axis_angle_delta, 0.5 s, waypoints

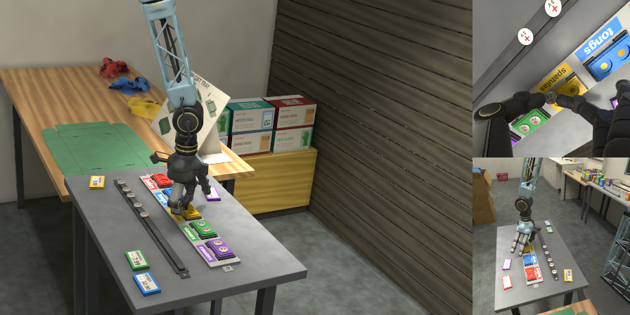R 637 -348 40, 2 2 -100, 87 49 3, 17, tips 0 -22 158, 30 116 164, 0 18 160, -30 117 164. Camera -316 -1491 846, 65 65 -39, 73 -68 10

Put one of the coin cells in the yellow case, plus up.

position: 2.5 -0.4 -0.5; rotation: 0.00 -0.03 -1.00 2.2; gripper: 0.2; thumb: 0.0 0.2 -0.1; index: 0.0 -0.5 0.3; middle: 0.0 -0.3 -0.1; ring: 0.0 0.0 0.0
